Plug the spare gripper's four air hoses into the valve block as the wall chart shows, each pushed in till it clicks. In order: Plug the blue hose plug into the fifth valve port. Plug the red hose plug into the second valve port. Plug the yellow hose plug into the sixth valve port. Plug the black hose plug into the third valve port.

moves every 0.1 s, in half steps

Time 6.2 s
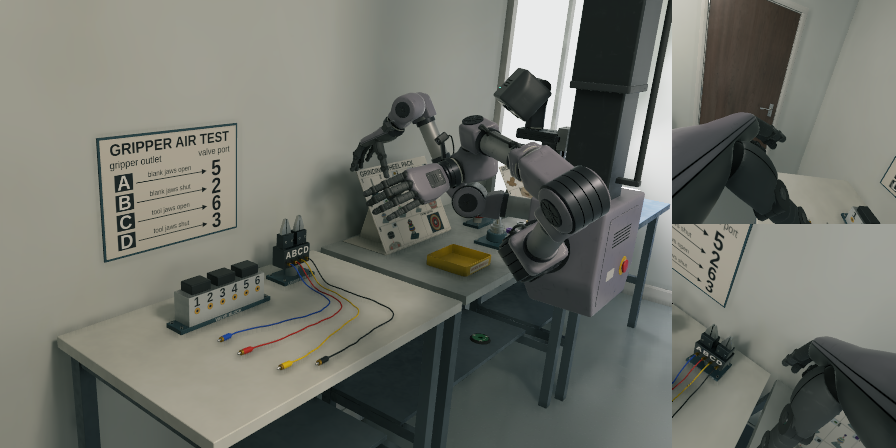C518 R532607711500600500424500565096t515488623i526605624m505606625r484606622l460602603e603621694 L530591577423557527544519587096t515512623i526395624m505394625r484394622l460398603e606571512

hold
Lm500502500
Lm500519499r501511501l501502501
Lm500544485r504542494l505524507
Lm500554462r505562467l511553495
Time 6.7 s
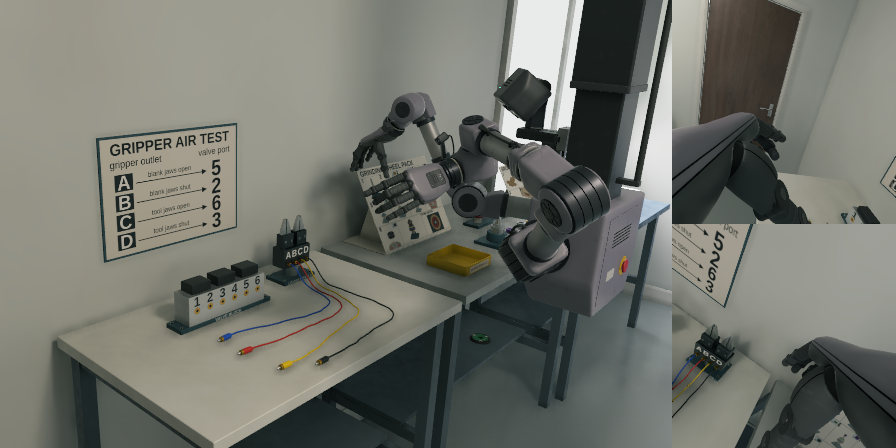C518 R532607711500600500424500565096t515488623i526605624m505606625r484606622l460602603e603621694 L530591577423557527544519587085t515512623i526395624m505430616r487426619l464415609e606571512

Li500501500m500539457r503548448l512559467
Lm500516471r501520459l507536454
Lr500503481l501508467
Li500499500m500501494r500501493l499498486
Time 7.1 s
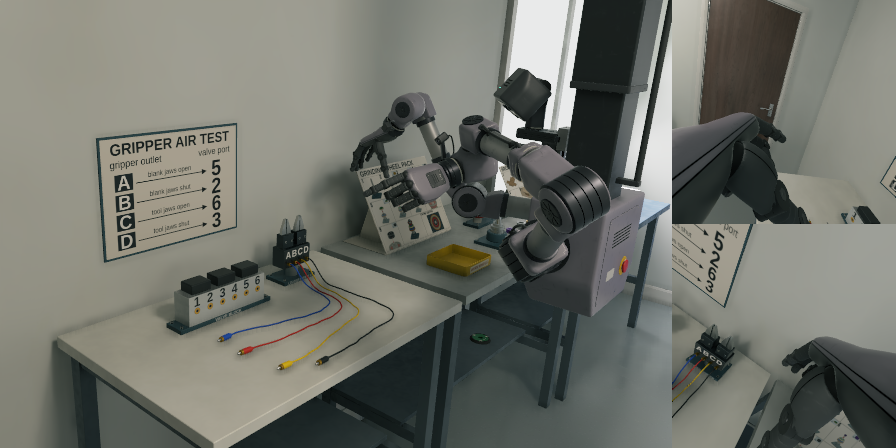C518 R532607711500600500424500565096t515488623i526605624m505606625r484606622l460602603e603621694 L530591577423557527544519587071t515512623i526396624m505457579r489460570l473463564e606571512

Lm500500495r500500495l500499494
R500498500 L500498500
R500492500e500492500 L500492500e500492500
R500482500e500482500 L500482500e498482500
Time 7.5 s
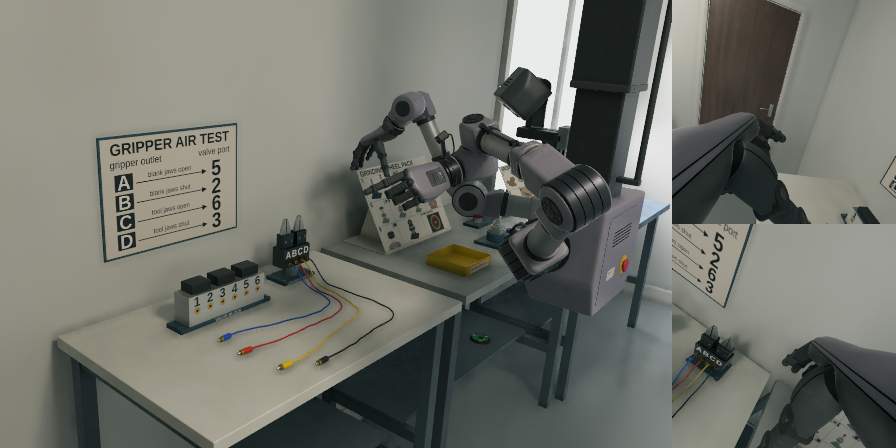C518 R532606711500600500424500565096t515488623i526605624m505606625r484606622l460602603e603620694 L530589577423557527544519587072t515512623i526395625m505457574r489460566l473463560e606570512

R500472500e500474500 L500474500e498472499
R500466500e500466500 L500466500e498464500
R500458500e500458500 L500458500e502458501
R500452500e500452502 L500452500e509454502
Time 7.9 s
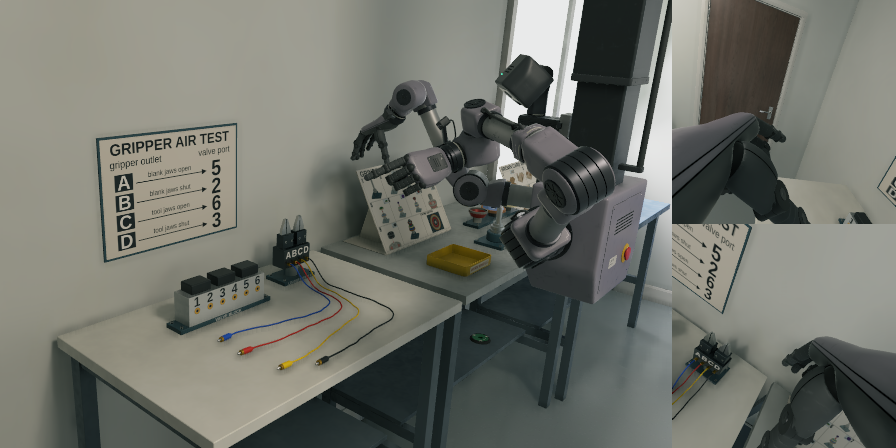C518 R532597711500600500424500565096t515488623i526605624m505606625r484606622l460602603e603612694 L530581577422557527544519587071t515512623i526395625m505457574r489460566l473463559e606563512

R500450500e500450502 L500450500e509454504
R500454500e500454502 L500454500e504456501
R500458500e500458500 L500458500e500458500
R500458500e500458500 L500458500e498458500
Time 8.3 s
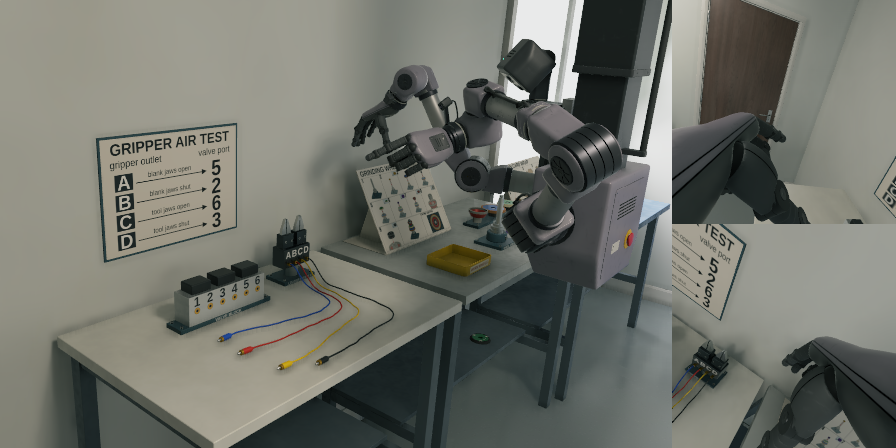C518 R532587711500600500424500565096t515488623i526605624m505606625r484606622l460602603e603602695 L530571577423557527544519587071t515512623i526395625m505457574r489460566l473463559e607553513

R500458500e500458500 L500458500e498458500
R500458500e500458500 L500458500e500458500
R500458500e500458500 L500458500e500458500
R500460500e500460500 L500460500e498460500
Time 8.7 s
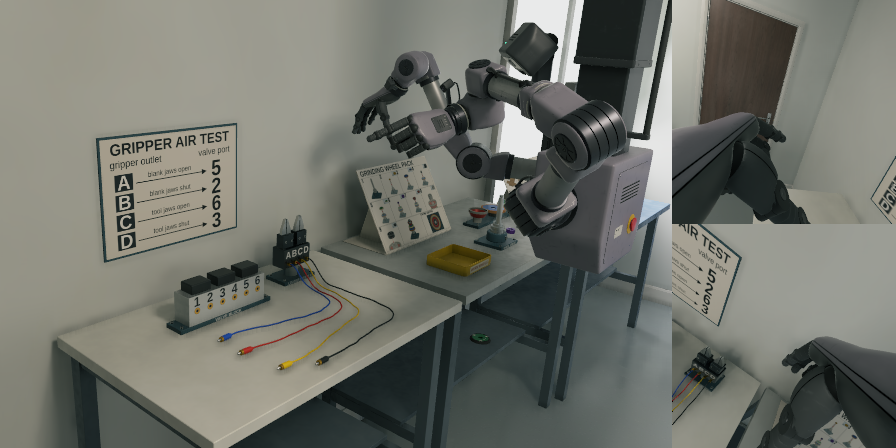C518 R532578711500600500424500565096t515488623i526605624m505606625r484606622l460602603e603593695 L530562577423557527544519587071t515512623i526395625m505457574r489460566l473463559e607543513

R500458500e500458500 L500458500e500458500
R500456500e500454500 L500456500e502456501
R500458500e500458500 L500460500e500458500
R500462500e500462500 L500462500e496460499
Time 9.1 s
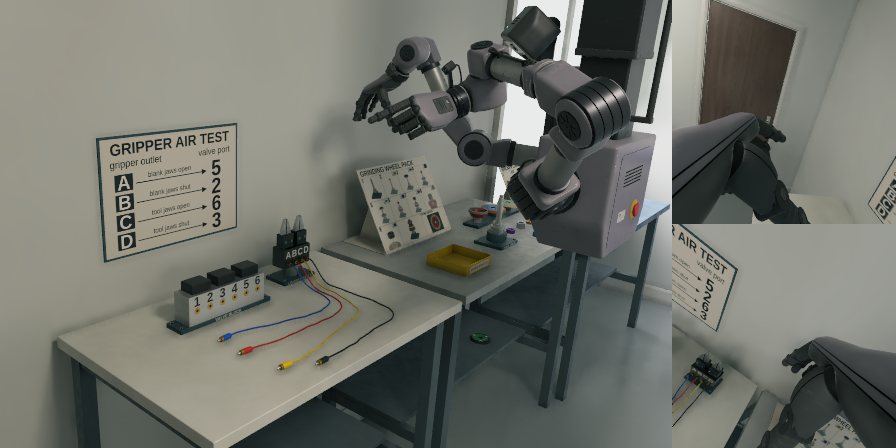C518 R532570711500600500424500565096t515488623i526605624m505606625r484606622l460602603e603583695 L530554577423557527544519587071t515512623i526395625m505457574r489460566l473463559e607534513

R500460500e500460500 L500460500e498458499
R500458500e500456500 L500456500e500456500
R500456500e500456500 L500456500e500456500
R500456500e500454500 L500456500e502456501
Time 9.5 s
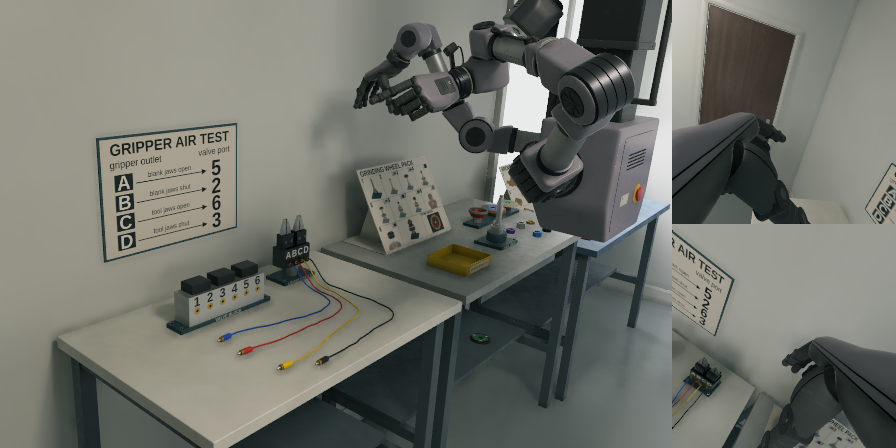C518 R532559711500600500424500565096t515488623i526605624m505606625r484606622l460602603e603574695 L530543577423557527544519587071t515512623i526395625m505457574r489460566l473463559e607525513

R500456500e500456500 L500456500e502458501
R500460500e500460500 L500460500e498460500
R500460500e500460500 L500460500e498460499
R500458500e500458500 L500458500e500458500
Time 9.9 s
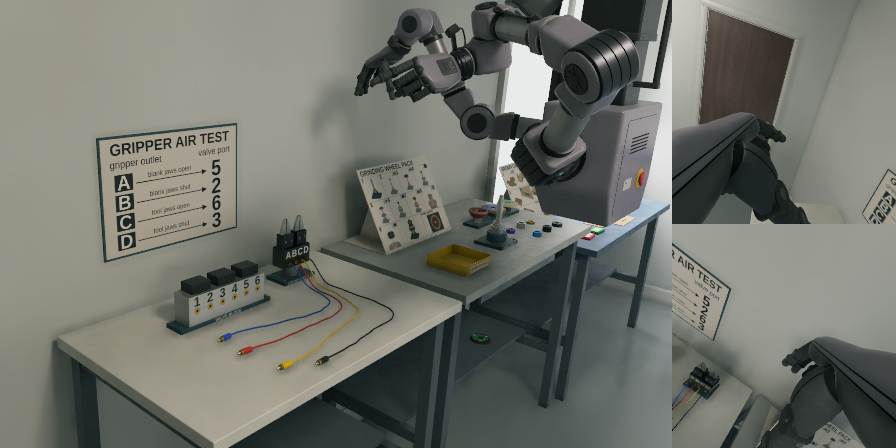C518 R532550711500600500424500565096t515488623i526605624m505606625r484606622l460602603e603565695 L530534577423557527544519587071t515512623i526395625m505457574r489460566l473463559e607516513

R500458500e500458500 L500458500e500458500
R500458500e500458500 L500460500e500458500
R500462500e500462500 L500462500e498460499
R500468500e500470498 L500468500e491464498
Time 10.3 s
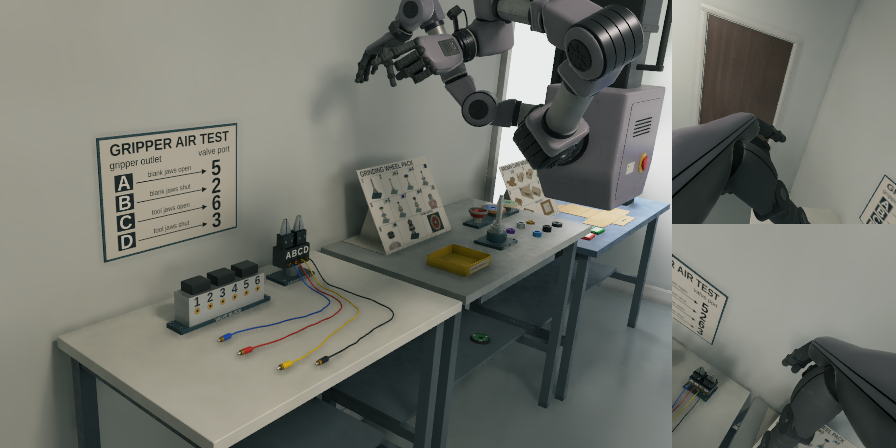C518 R532542711500600500424500565096t515488623i526605624m505606625r484606622l460602603e603556695 L530525577423557527544519587071t515512623i526395625m505457574r489460566l473463559e607507513

R500476500e499476496 L500476500e486472495
R500486500 L498484500e491482498
hold
R500498500
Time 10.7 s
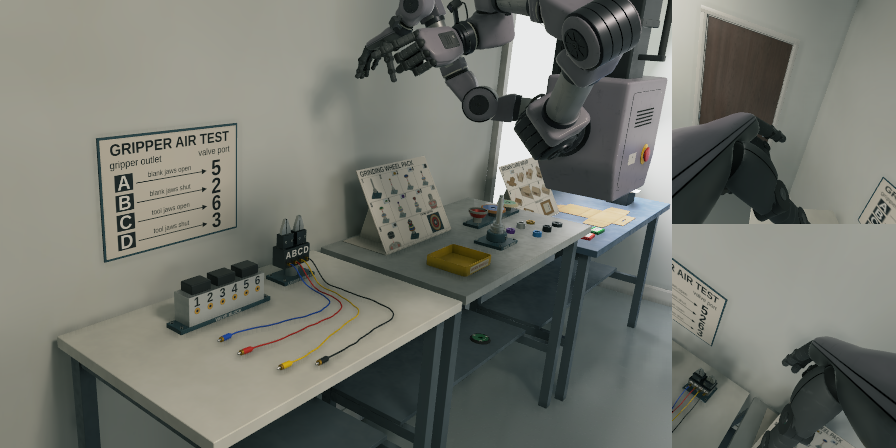C518 R532539711500600500424500565096t515488623i526605624m505606625r484606622l460602603e603553694 L530523577423557527545519587071t515512623i526395625m505457574r489460566l473463559e605503512

hold
hold
hold
R499502504501502504500 L487502507509498494500t500498501i500502501
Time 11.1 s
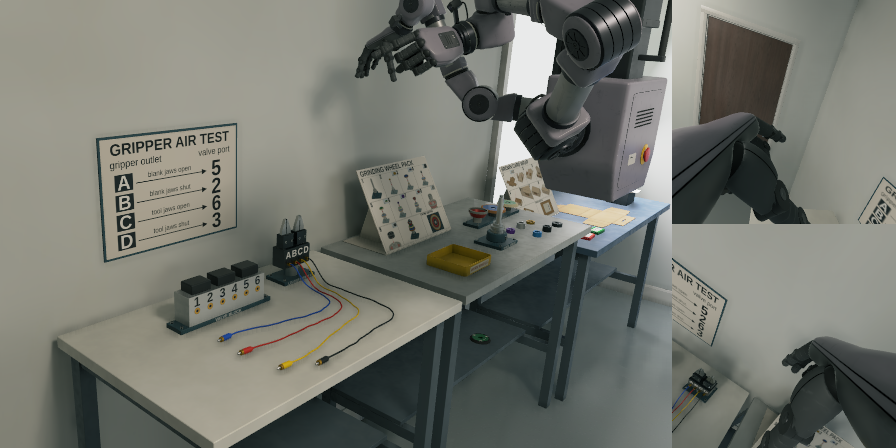C518 R532539712500600500424500565096t515488623i526605624m505606625r484606622l460602603e603553694 L530523577423558527544518588071t515512623i526395625m505457574r489460566l473463559e605503512

R498504511502504508500 L471508517520498487500t500495501i499505501
R498508519500504510500 L451518528532496478500t500492501i499508501
R500512527501506514500 L433530540544492469500t500490501i499509500
R502516534503510520500 L417546550554488461500t500489501i499509500
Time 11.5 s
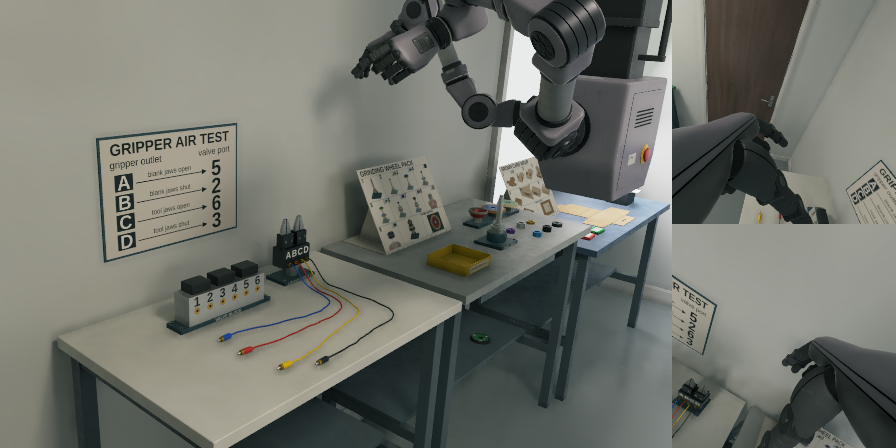C518 R531541716490600501427492568096t515488623i526605624m505606625r484606622l460602603e604558695 L518528585433562540540485590057t515503625i525406626m505457574r489460566l473463559e592502515

R504520542504512526500 L408564554561484455500i499510495
R508526552505516530500 L409580552563480454500i499510491
R513532556506518534500 L417590548564476456500t500498496i500510487
R522538559508518535500 L423602547564470456500t500495492i499509489
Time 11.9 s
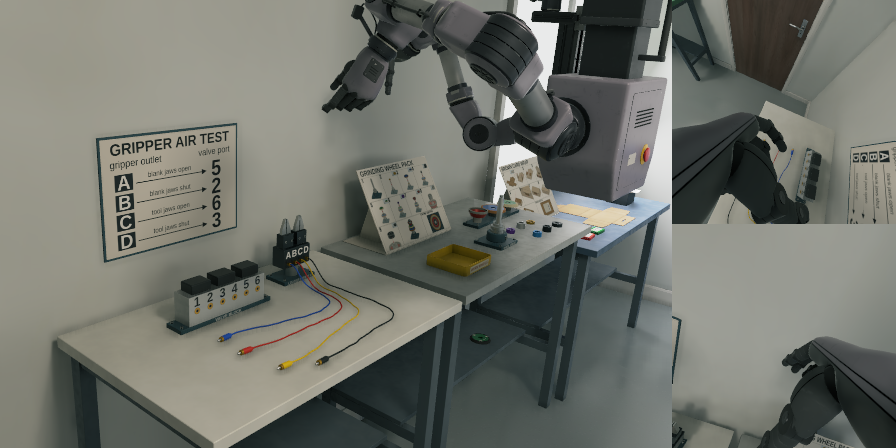C518 R532547728468594508440473576096t515488623i526605624m505606625r484606622l460602603e607574697 L499546597445558560512435575041t515495623i524421614m505457574r489460566l473463559e569512520

R528540559508520535500 L428608544562466457500t500492488i499509494
R536540555510520535500 L437612537560464459500t500491487i499509498
R540542550512520534500 L444612534558460460500t500490491
R547542544514520534500 L454610531557458462500t500490495i500505499
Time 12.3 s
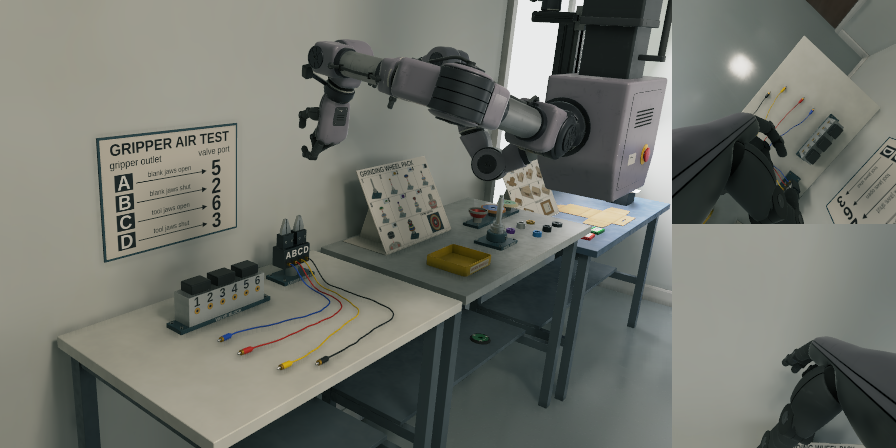C518 R540555740446581522462454580096t515488623i526605624m505606625r484606622l460602603e615595696 L485571605443546568470411535024t515483609i523431610m505457574r489460566l473463559e555531522

R552542537516518531500 L459608528557456462500t500493499i500501499
R558542530515516529500 L467604524555454463500t500496499i499507498m500500499r500500499l500500499
R561542523517516529500 L470602521555450464500t500501500i500501500m500500501r500499500l500499500
R563542514519514526500 L474596520555448464500t500498500i500499501m500500501r500499500l500500501e500588498
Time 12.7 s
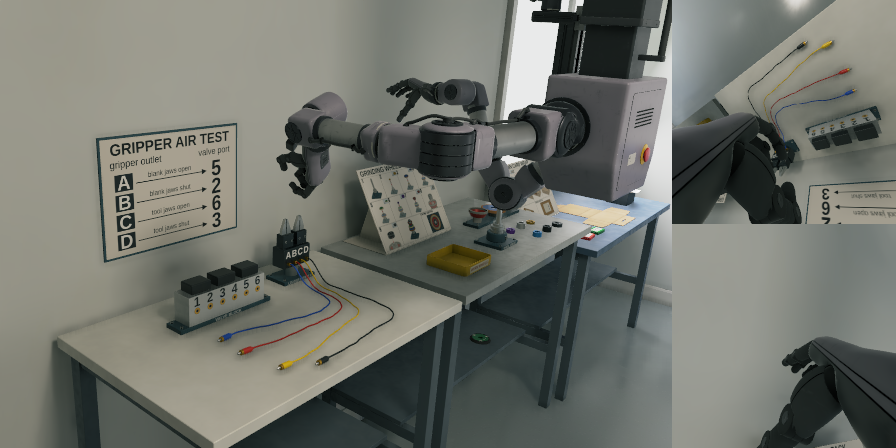C518 R552564747433564538484437576096t515488623i526605624m505606625r484606622l460602603e629614690 L477593610430536562442420482017t515478608i523435609m505457574r489460566l473462559e551554522

R565542507520512524500 L477590518553448465500t500497500i500501500m500499500r500500499l500500501e512572499
R563538498520508522500e582566456 L479578509550448468500t501491498i500508497m500500497r500500497l500500498e516582498
R563540489521506520500 L482576510554446467500t500499500i500499500m500500499r500501500l500500499
R561536482521504518500 L485566508554446469500m500500501
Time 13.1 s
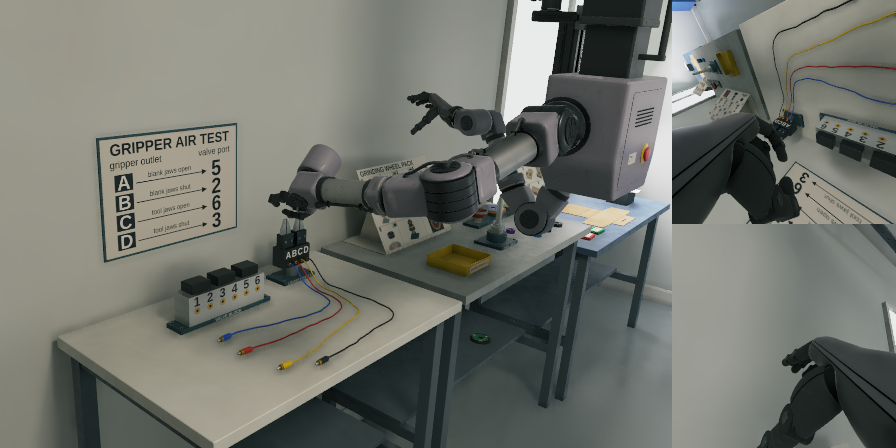C518 R566571746427545550499425566096t515488623i526605624m505606625r484606622l460602603e647629681 L472611611418535545443453432011t516473608i522436608m505456573r489460565l473462559e554572521

R560540474520502516500 L486562503552444469500r500500502l500500501
R556536466520500514500 L485552499552444469500m500500501
R553534463519498512500 L487546497552446469500
R552536457519494510500 L488542494555446471500
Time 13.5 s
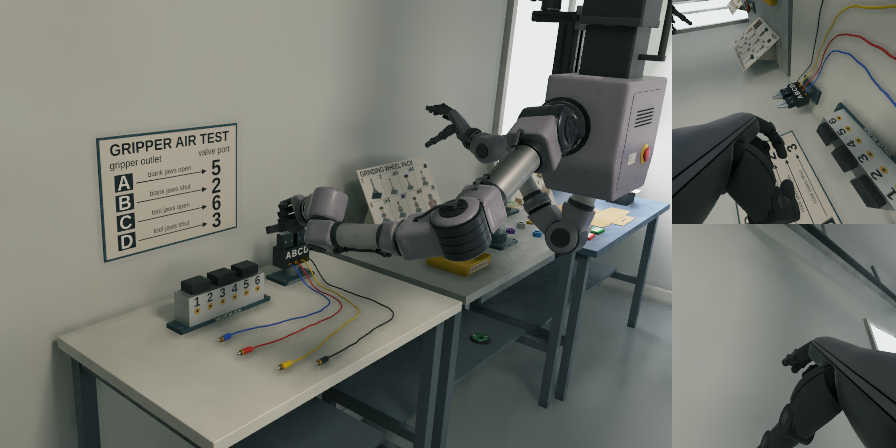C518 R578578739423530556507416554096t515488623i526605624m505606625r484606622l460602603e666637669 L469623609413543524472497404015t516475608i523433609m505456574r489460566l473462559e562590523

R549536454518492508500 L489538490555444471500
R546536450518492506500 L489532488553444473500
R542536449515490505500 L489526486554444475500
R538534450513488503500 L490524484552448476500
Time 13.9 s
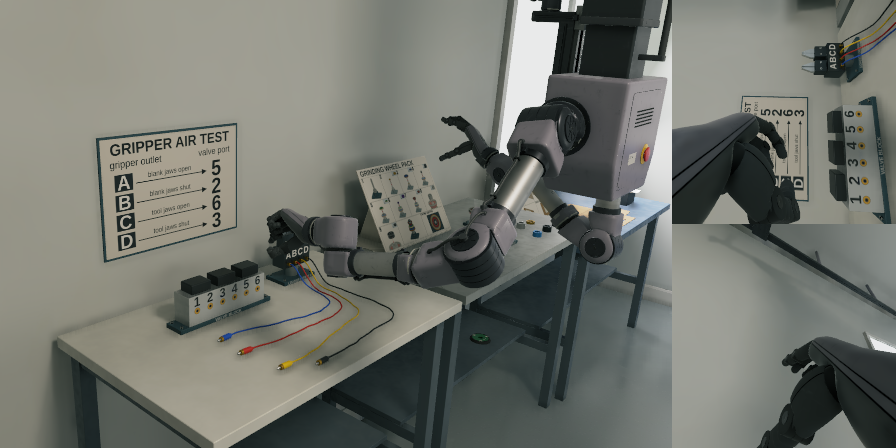C518 R588585728418520554507410544096t515488623i526605624m505606625r484606622l460602603e686638658 L467632605417555508516537409015t515475608i523433609m505456574r489460566l473462559e570604527

R534532453511490502500 L494522483550450478500
R531532450511488502500 L493518479553448479500
R532534445511486502500 L494520475555446479500
R534534445510486500500 L496522474555444479500
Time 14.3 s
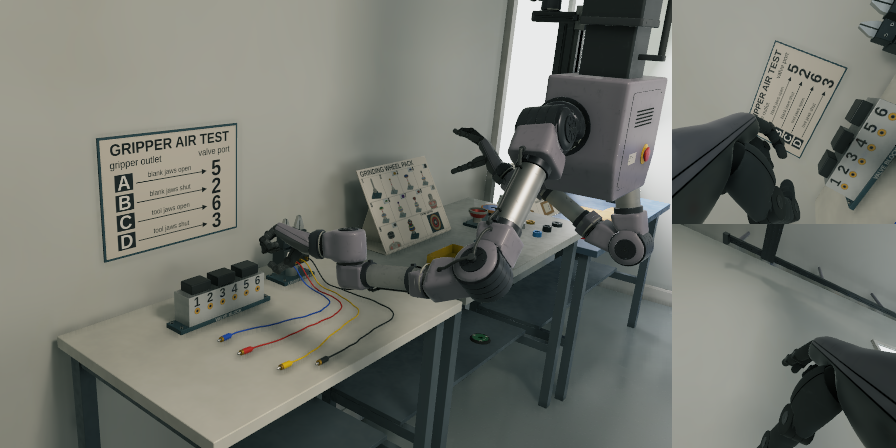C518 R596592716413514548505407537096t515488623i526605624m505606625r484606622l460602603e702635649 L466638599427568502556561444015t515475608i523433609m505456574r489460566l473462559e576613532

R534534445510486500500 L498524474555444479500
R532534445508486498500 L500522473555444479500
R532534443506486499500 L501524471555442481500
R532532445505486497500 L506526474553442481500
